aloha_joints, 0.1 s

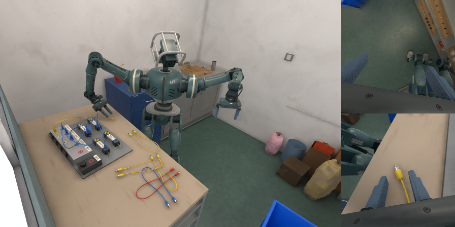R joints -36 139 -64 118 41 68 172, 178 -402 44, 20 72 -67, 97 -25 2, 40. L joints -11 116 22 103 117 -93 21, 381 412 242, 0 0 -100, 0 -100 0, 110. Torso joints 371. Base. Camera 1342 61 817, -85 1 -52, -4 100 8
[-0.192, 2.026, 0.392, 1.794, 2.045, -1.630, 0.373, 1.00, -0.623, 2.421, -1.114, 2.057, 0.721, 1.179, 2.999, 0.36, 0.371, 0.000, 0.000, 0.000]

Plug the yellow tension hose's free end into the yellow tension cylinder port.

[-0.192, 2.026, 0.392, 1.794, 2.045, -1.630, 0.373, 1.00, -0.622, 2.423, -1.111, 2.060, 0.722, 1.176, 3.001, 0.27, 0.371, 0.000, 0.000, 0.000]
